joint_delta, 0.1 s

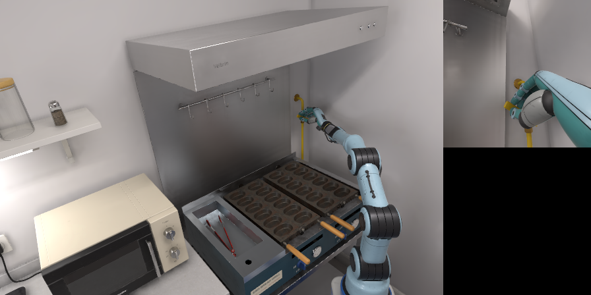R joints -5 -7 59 55 134 43 -102, 1045 234 1156, 54 79 -29, 59 -11 80, 6, tips 18 47 146, 25 70 149, 5 71 149, -15 70 144, -33 68 130. Camera -684 300 1862, 86 23 -45, 19 -97 -12

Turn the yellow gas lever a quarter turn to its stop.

R499499528480490539389494t501509497i500492498m500496499r500499500l500499500
